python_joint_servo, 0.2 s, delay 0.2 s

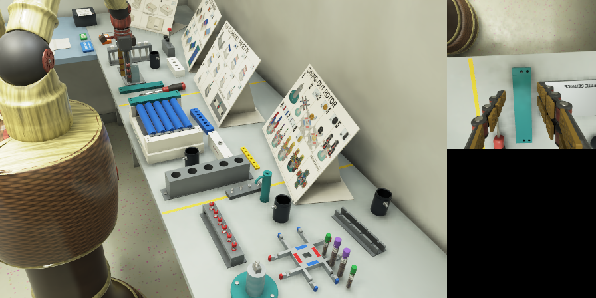R joints -63 52 24 59 0 45 63, 358 656 80, 0 0 -100, -1 100 0, 56. Torso joints 338. Base. Camera 121 -1007 886, 31 75 -59, 93 -36 3
arm.servo_j([-1.107, 0.903, 0.419, 1.024, -0.001, 0.790, 1.096])
arm.gripper.move(0.056)
torso.move(0.338)
base.move(0.000, 0.000, 0.000)

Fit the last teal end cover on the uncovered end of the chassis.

arm.servo_j([-1.109, 0.983, 0.422, 0.977, -0.001, 0.754, 1.098])
